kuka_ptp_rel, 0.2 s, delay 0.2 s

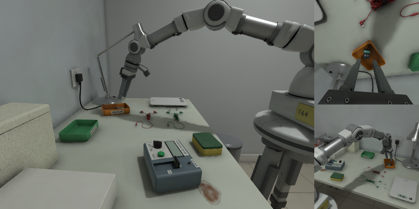R joints 23 65 5 50 -4 45 -2, 715 -270 819, 32 -11 -94, 31 95 0, 37. Torso joints 226. Camera 559 552 1019, -2 -96 -28, -100 2 2

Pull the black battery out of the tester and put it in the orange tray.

PTP_REL {A1 0.16, A2 -3.39, A3 -0.01, A4 3.84, A5 0.10, A6 -0.43, A7 0.06}
GRIP(79.5)
